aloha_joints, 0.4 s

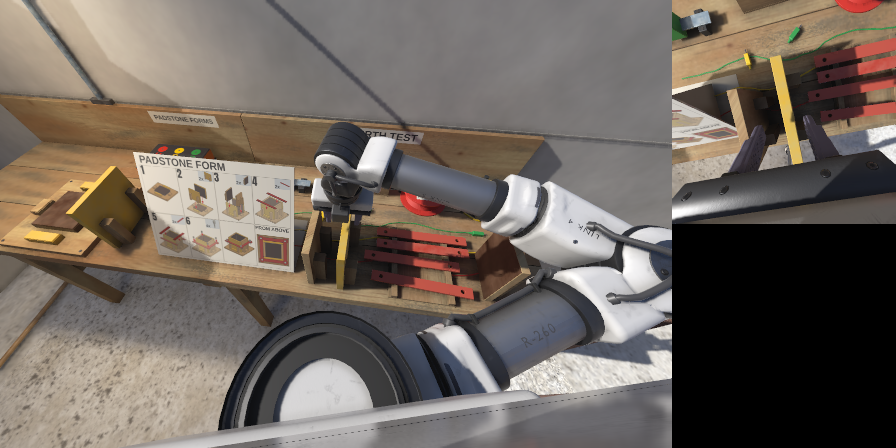R joints 82 97 -74 141 -87 90 75, 580 -63 218, 24 -6 -97, -24 -97 0, 52. Torso joints 664. Base. Camera 244 -9 647, 60 -7 -80, -11 -99 0
[1.430, 1.696, -1.296, 2.470, -1.522, 1.573, 1.303, 0.48, 0.664, 0.000, 0.000, 0.000]

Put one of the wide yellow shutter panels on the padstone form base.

[1.438, 1.680, -1.329, 2.477, -1.556, 1.559, 1.304, 0.48, 0.664, 0.000, 0.000, 0.000]
